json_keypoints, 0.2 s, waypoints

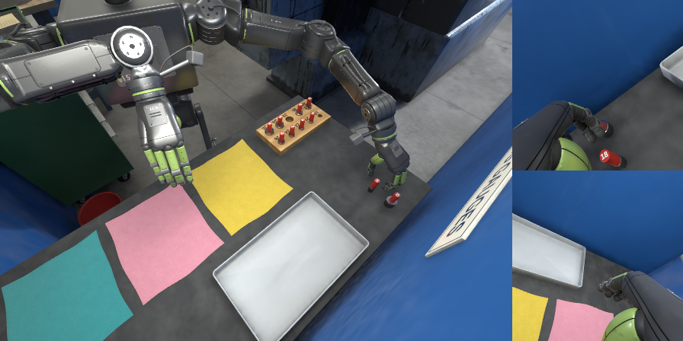R 424 45 273, 0 0 -100, 100 0 0, 96, tips 15 -12 123, 21 106 124, 4 106 125, -13 107 122, -28 104 102. L 544 571 76, 1 0 -100, -94 -34 -1, 39, tips 15 -20 124, 24 -74 125, 6 -74 125, -10 -40 66, -22 -39 60. Base. Camera 790 97 705, -53 18 -83, 34 94 -1
{"right": {"points": [424.4, 45.4, 393.2, 366.2, 45.2, 273.3, 482.2, 45.2, 273.1], "thumb": [14.9, -12.0, 123.1], "index": [21.1, 105.6, 124.2], "middle": [3.9, 106.3, 125.3], "ring": [-12.5, 106.7, 121.6], "little": [-28.1, 104.4, 102.2]}, "left": {"points": [542.6, 571.4, 195.7, 516.1, 560.9, 75.5, 571.7, 581.2, 76.0], "thumb": [14.8, -19.9, 124.0], "index": [24.0, -74.1, 125.0], "middle": [6.4, -73.9, 125.0], "ring": [-10.0, -40.4, 66.1], "little": [-21.6, -38.8, 59.7]}, "base": [0.0, 0.0, 0.000]}

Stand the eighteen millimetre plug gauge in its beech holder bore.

{"right": {"points": [424.6, 45.6, 393.1, 366.3, 45.3, 273.2, 482.3, 45.3, 273.0]}, "left": {"points": [541.2, 571.0, 180.8, 514.5, 560.6, 60.6, 570.2, 581.0, 61.0], "thumb": [14.8, -20.0, 124.0], "index": [24.0, -74.6, 125.1], "ring": [-10.1, -40.5, 66.1], "little": [-21.1, -39.2, 59.3]}, "base": [0.0, 0.1, 0.000]}
